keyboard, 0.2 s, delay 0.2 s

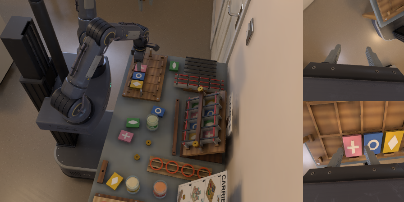R -45 1189 1026, -1 100 -7, -17 -7 -98, 55. L -18 1022 1314, 0 100 0, -72 0 -69, 65. Base. Camera 1245, 1 83 55, 100 -1 0

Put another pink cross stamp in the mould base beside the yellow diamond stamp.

R> a7 r11 s46 i1 e1 z10
